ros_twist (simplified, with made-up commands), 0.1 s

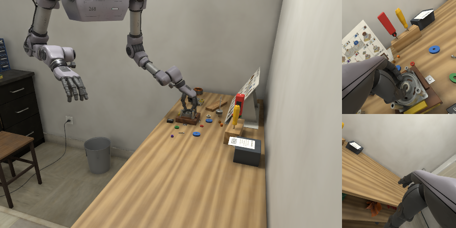R 323 -291 287, 35 -8 -93, 93 13 34, 96, tips 15 -12 123, 26 105 124, 5 106 125, -16 106 122, -40 102 103. L 340 363 76, 0 0 -100, -86 -51 0, 23, tips 15 -29 124, 22 -66 125, 5 -67 125, -11 -40 65, -27 -38 59. Base. Camera 1273 -666 658, -66 63 -41, 68 73 3

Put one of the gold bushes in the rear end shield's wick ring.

right_twist: {linear: {x: 0.000, y: 0.000, z: 0.000}, angular: {x: 0.00, y: 0.00, z: 0.00}}
right_gripper: {position: 0.096}
right_thumb: {thumb_x: 0.000, thumb_y: 0.000, thumb_z: 0.000}
right_index: {index_x: 0.000, index_y: 0.000, index_z: 0.000}
right_middle: {middle_x: 0.000, middle_y: 0.000, middle_z: 0.000}
right_ring: {ring_x: 0.000, ring_y: 0.000, ring_z: 0.000}
right_little: {little_x: 0.000, little_y: 0.000, little_z: 0.000}
left_twist: {linear: {x: -0.064, y: 0.059, z: 0.121}, angular: {x: 0.01, y: -0.01, z: 0.87}}
left_gripper: {position: 0.024}
left_thumb: {thumb_x: 0.000, thumb_y: 0.000, thumb_z: 0.000}
left_index: {index_x: 0.000, index_y: 0.000, index_z: 0.000}
left_middle: {middle_x: 0.000, middle_y: 0.000, middle_z: 0.000}
left_ring: {ring_x: 0.000, ring_y: 0.000, ring_z: 0.000}
left_little: {little_x: 0.000, little_y: 0.000, little_z: 0.000}
cmd_vel: {linear: {x: 0.000, y: 0.000}, angular: {z: 0.00}}
